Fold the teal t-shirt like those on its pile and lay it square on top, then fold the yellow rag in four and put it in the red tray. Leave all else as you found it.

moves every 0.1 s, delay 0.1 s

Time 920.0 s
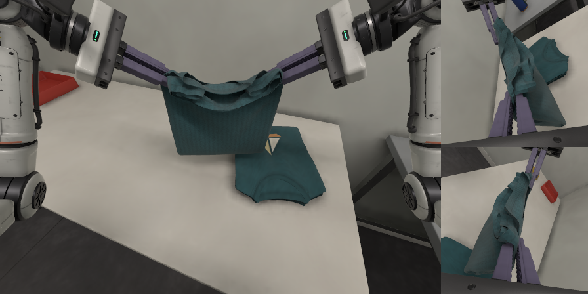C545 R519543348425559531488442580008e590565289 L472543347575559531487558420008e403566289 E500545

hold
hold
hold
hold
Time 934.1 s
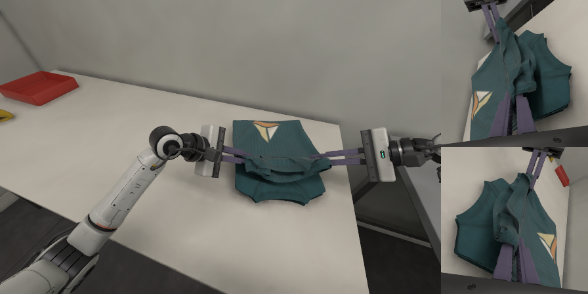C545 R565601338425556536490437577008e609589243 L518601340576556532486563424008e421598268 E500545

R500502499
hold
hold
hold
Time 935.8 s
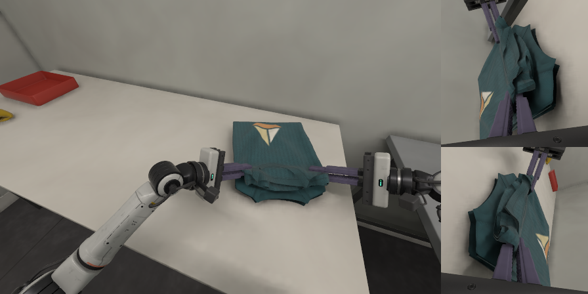C545 R565608334426543551489417555008e602598228 L518608336577544547486583445008e416604254 E500545

R501502500505500499500 L500502500506500500500
hold
hold
hold
hold
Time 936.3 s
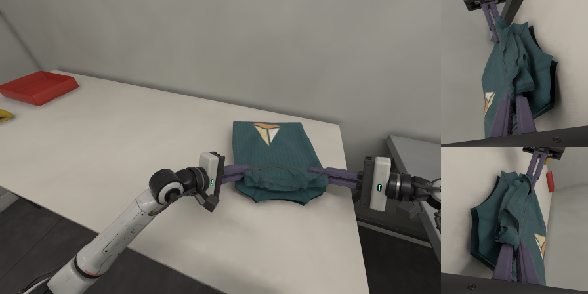C545 R565609334426542553489415551008e601598226 L518609336577541549486585450008e415605253 E500545

R500500500501500500500
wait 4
R500500501500500500505 L500499500500500500510
R500499501500500500511 L500498500500500500511
R500497501 L500497501
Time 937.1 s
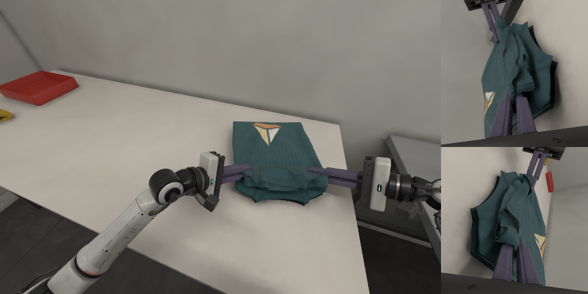C545 R565608334426541553489415551019e601599226 L518608336577542549486585449011e415605253 E500545

R500496501500500500510 L500497501501500500517
R500497501 L500497501
R500498500 L499498501
R502499498 L497498499
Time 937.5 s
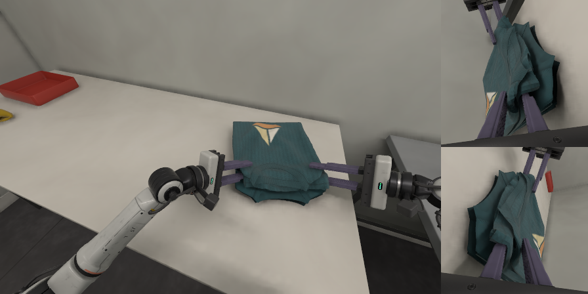C545 R565607334426541553489415551029e601598227 L517607336577541549486586450028e415604253 E500545

R505499496 L495499497
R509499493 L491500494
R513500490e500499493 L487500491
R516500488 L483500489
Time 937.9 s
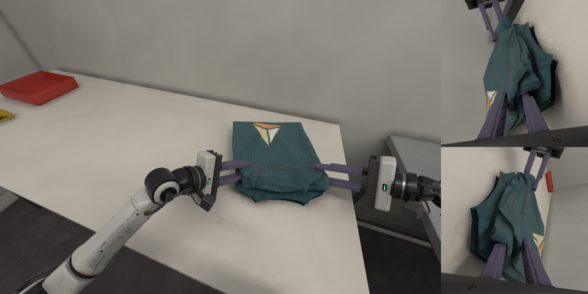C545 R568607332426541553489415551029e602598225 L514607335577541549486586450028e411604251 E500545

R517500487 L482499489e485499486
R518500487 L481500489
R518500488 L481500489
R517500489 L483500489
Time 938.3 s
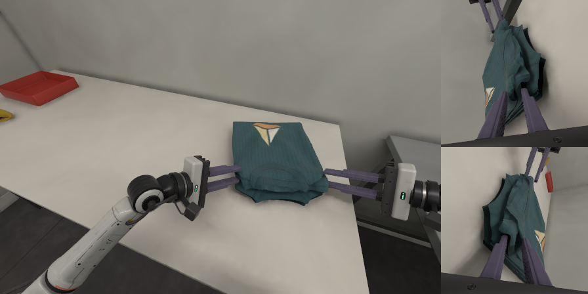C545 R576607326426541553489415551029e603596220 L506607330577541549486586450028e404603245 E500545

R516500491 L484500490499500500503
R515498493499500500500 L485499492498500500500
R513497494497500500504 L487498492498500500504
R513496494497500500500 L488495492497500500500
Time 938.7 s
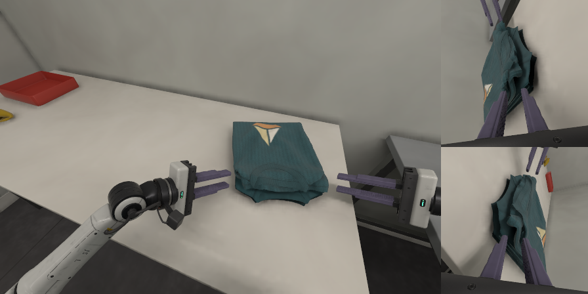C545 R583606323426542553489415552029e606594219 L499607325577542549486585449028e397601241 E500545

R512495495497500500506 L488494493497500500500
R510493496497500500500 L490493495497500500500
R509491496496500500503 L490492498496500500505
R508488498495500500500 L491488500495500500500
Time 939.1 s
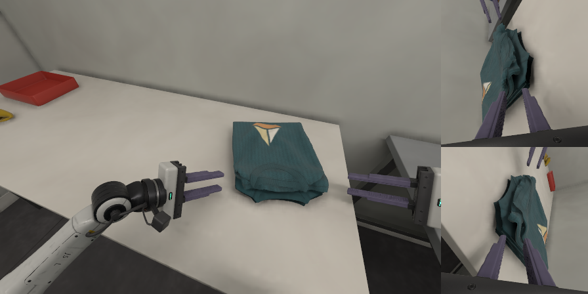C545 R588604320426544551489418556037e609591219 L494604323576544547486582445037e393598240 E500545

R507485499494500500503 L492485502494500501503
R507481501493500500500 L493480504493500501500
R508477502492500500504 L493477504492500500504
R507474503492500501500 L493475504493500500500
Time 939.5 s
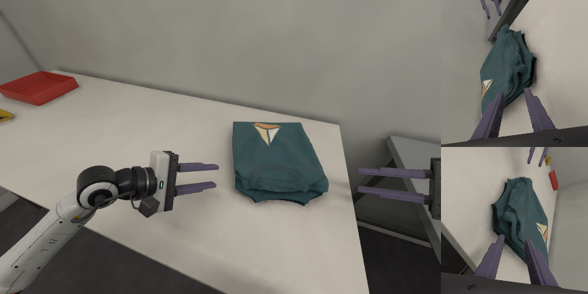C545 R591596320426549546489424564044e616585223 L491596324576549542486576437044e391594248 E500545

R506474504493500501503 L494474503493500500503
R506476504493500500500 L495476503493500500500
R506479504493500500503 L495479503493500500503
R504484502493500500500 L496485502492501500500
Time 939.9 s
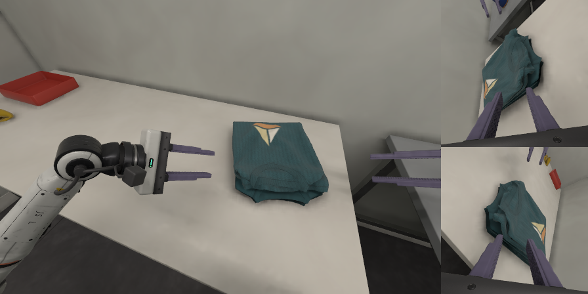C545 R594585322426554540490431572050e622575229 L488585325576553537486569429050e390589258 E500545

R502490501494500500500 L498490501493501500500
R501495501496500501500 L499495500496500500500
hold
R500500500
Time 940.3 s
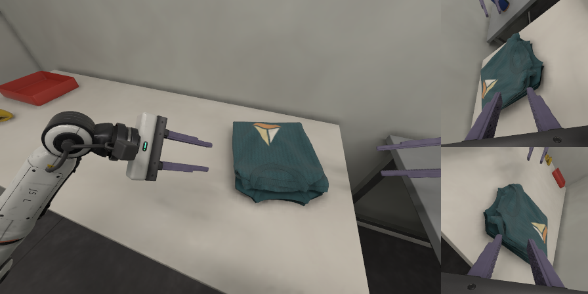C545 R595582322426556536490437577050e624571231 L487582325576556532486563424050e391587262 E500545

hold
B499500500
B493500500
B482500500
B469500500
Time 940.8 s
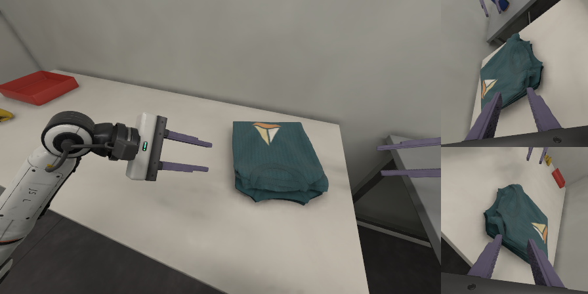C545 R595582322426556536490437577050e624571229 L487582325576556532486563424050e391587260 E500545

B457500500
B448500500
B441500500
B438500501
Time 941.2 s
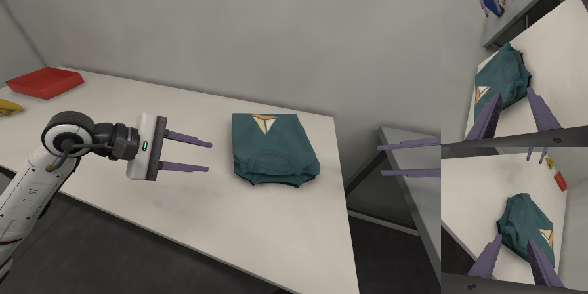C545 R595582322425556536490437577050e624571228 L487582325576556532486563424050e391587258 E500545

B438500501
B441500500
B447500500
B455500500
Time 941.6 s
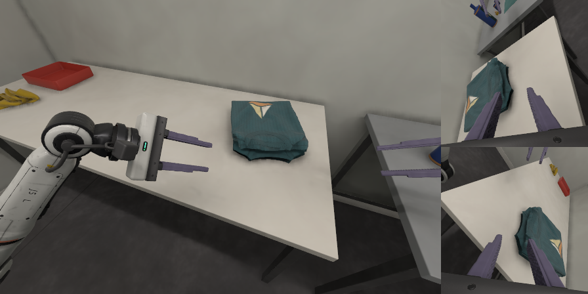C545 R595582322426556536490437577050e624572229 L487582325576556532486563424050e391587259 E500545

B465500500
B477500500
B489500500
B498500504
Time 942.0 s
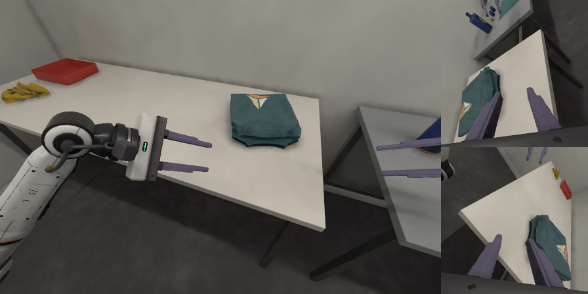C545 R595581323426556537490437577050e624572231 L487582325576556532486563424050e391587262 E500545

B501500511
B501500519
B500500528
B500500537
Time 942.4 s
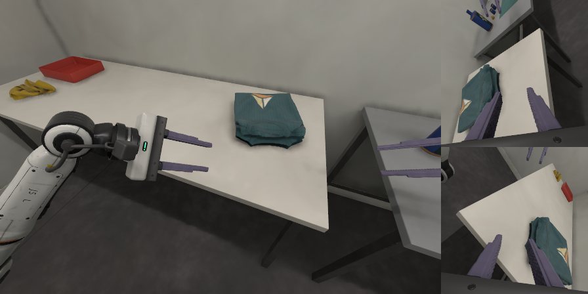C545 R595582322425556536490437577050e624572233 L487582325576556532486563424050e390587260 E500545

R499500501 B499500544
L499500500 B499500551
B500500558
B500500564
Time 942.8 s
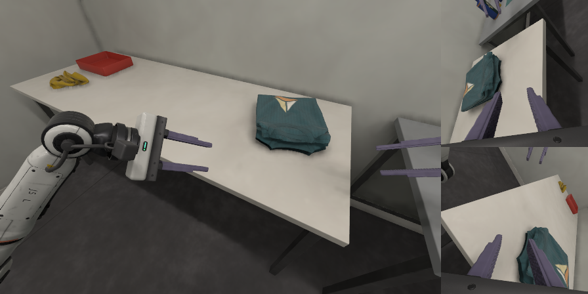C545 R595582323425556536490437577050e624572235 L487582325576556532486563424050e389587259 E500545

B500500569
R499500500 B500500574
B500500577
B500500579
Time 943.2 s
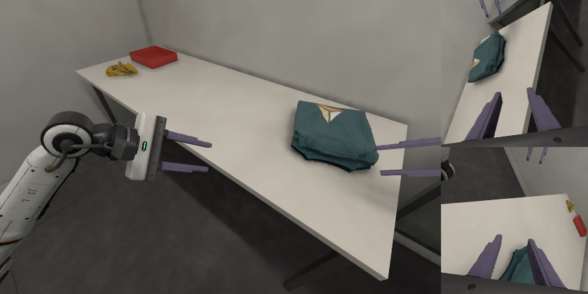C545 R594582323425556536490437577050e624571235 L487582325576556532486563424050e389587258 E500545

L499500500 B500500580
B500500581
L500500500 B500500581
B500500579
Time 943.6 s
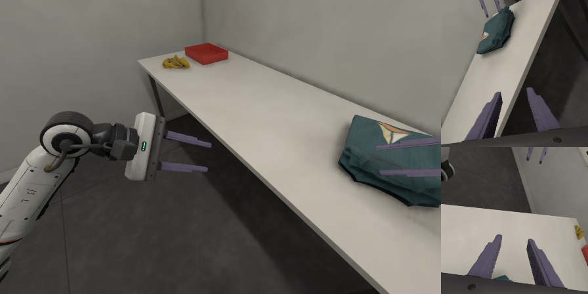C545 R594582323425556536490437577050e624571236 L487582325576556532486563424050e389587258 E500545

B500500576
B500500573
B500500569
B500500564
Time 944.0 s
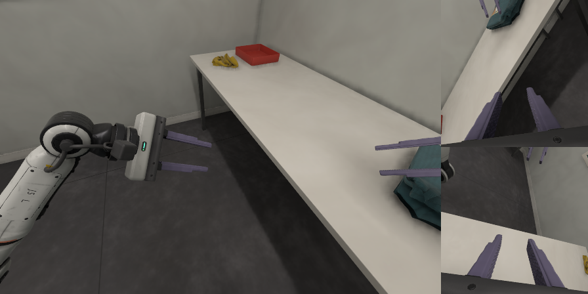C545 R594582323425556536490437577050e624571235 L487582325576556532486563424050e389587259 E500545

B500500558
R501500500 B500500551
L501500500 B500500544
B500500536
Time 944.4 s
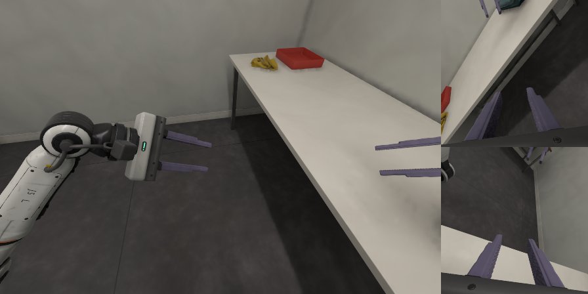C545 R595582323426556536490437577050e624571234 L487582325576556532486563424050e390587260 E500545

B500500528
R501500499 B500500520
L501500500 B500500511
R501500499
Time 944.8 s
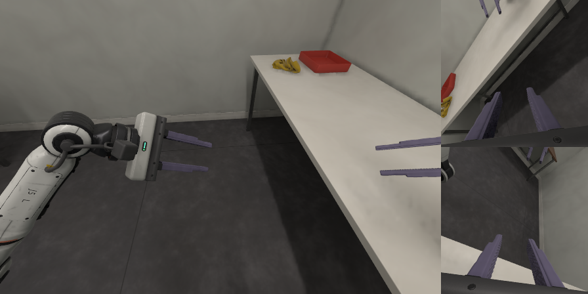C545 R595582322426556536490437577050e624572232 L487582325576556532486563424050e391587261 E500545

B503500500
B508500499
B512500500
B516500500
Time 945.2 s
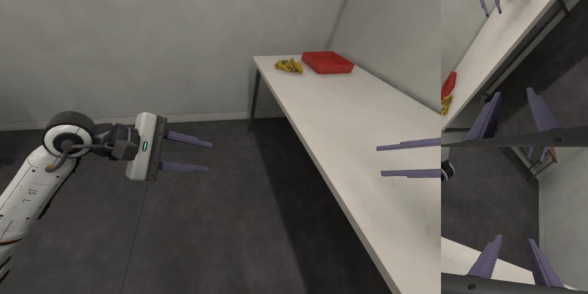C545 R595582322426556536490437577050e624572232 L487582325576556532486563424050e391587262 E500545

B520500500
B524500500
R500500501 B528500500
B532500500
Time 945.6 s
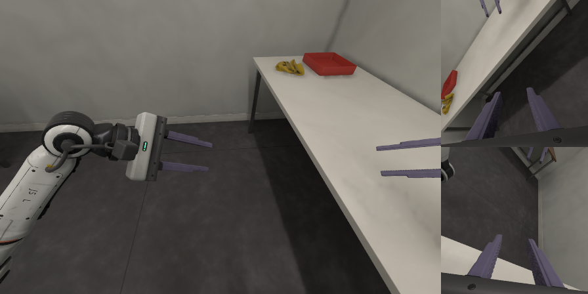C545 R595582322426556536490437577050e624572233 L487582325576556532486563424050e391587263 E500545

B536500500
B539500500
B542500500
B546500500
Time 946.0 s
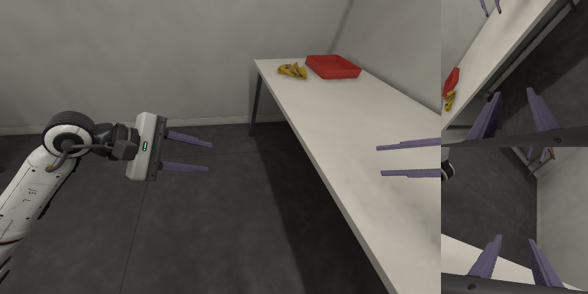C545 R595582322426556536490437577050e624572234 L487582325576556532486563424050e391587264 E500545

B549500500
B552500500
B555500500
B558500500
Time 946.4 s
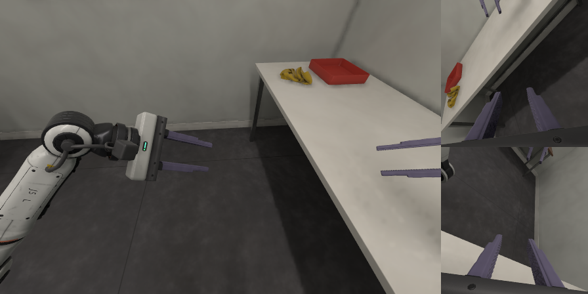C545 R595582322426556536490437577050e624572235 L487582325576556532486563424050e391587265 E500545

B561500500
B563500500
B565500499
B567500499
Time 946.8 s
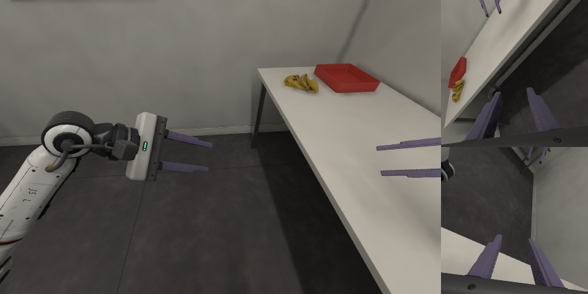C545 R595582322426556536490437577050e624572235 L487582325576556532486563424050e391587265 E500545

B569500500
B570500500
B572500500
B573500500
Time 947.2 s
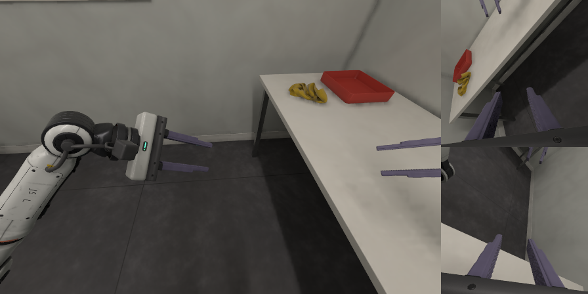C545 R595582322426556536490437577050e624572235 L487582325576556532486563424050e391587266 E500545

B574500500
B574500500
B575500500
B575500500
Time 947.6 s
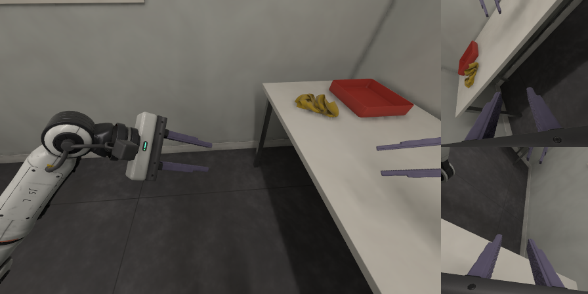C545 R595582322426556536490437577050e624572235 L487582325576556532486563424050e391587266 E500545

B575500499
B574500499
B574500500
B574500500
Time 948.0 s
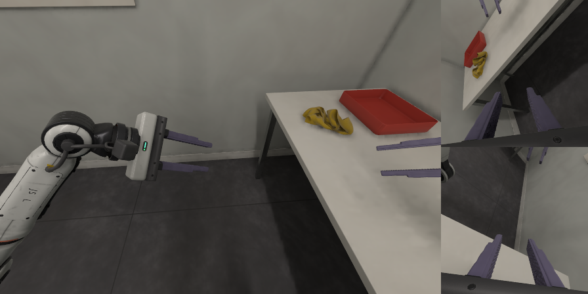C545 R595582322426556536490437577050e624572231 L487582325576556532486563424050e391587262 E500545

B573500500
B571500500
B569500500
B568500500
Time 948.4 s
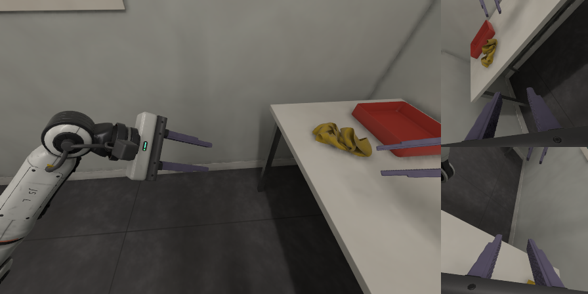C545 R595582322426556536490437577050e624571235 L487582325576556532486563424050e391587265 E500545

B567500500
B565500500
B562500499
B559500499
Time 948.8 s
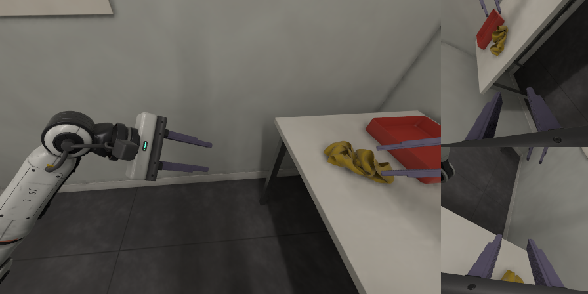C545 R595582322426556536490437577050e624571234 L487582325576556532486563424050e391587265 E500545

B557500500
B554500500
B551500500
B548500500
